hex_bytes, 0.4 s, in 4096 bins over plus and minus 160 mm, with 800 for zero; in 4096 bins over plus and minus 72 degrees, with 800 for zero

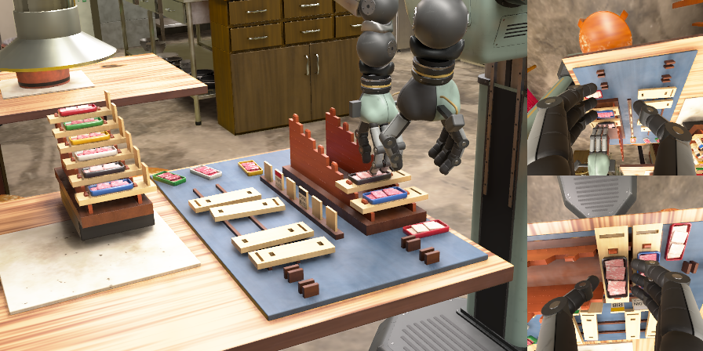R 204 495 1371, -1 100 -1, 39 0 -92, 47, tips 0 -33 145, 23 31 147, 0 31 147, -23 32 147. L 227 383 1057, -5 97 25, -98 0 -17, 53, tips 0 36 144, 23 -34 146, 0 -34 146, -23 -34 146. Base. Camera 616, -2 35 94, 100 5 0

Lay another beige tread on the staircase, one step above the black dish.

4876716D88007FF839A01800800800800800800800800800800800800800800800800800800943800800800800800800800800800800800800800800800
